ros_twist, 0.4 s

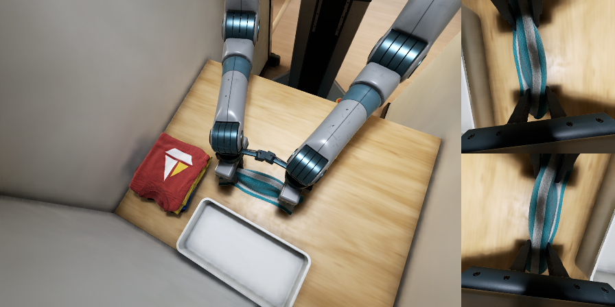R 622 -160 19, 9 2 -100, 99 -10 9, 37. L 635 9 20, 8 -7 -99, -99 10 -9, 36. Camera 789 -23 812, -27 -21 -94, -31 94 -12

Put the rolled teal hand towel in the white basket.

right_twist: {linear: {x: -0.001, y: -0.002, z: -0.002}, angular: {x: 0.00, y: 0.00, z: 0.00}}
right_gripper: {position: 0.031}
left_twist: {linear: {x: 0.002, y: -0.001, z: -0.002}, angular: {x: 0.00, y: 0.00, z: 0.00}}
left_gripper: {position: 0.031}
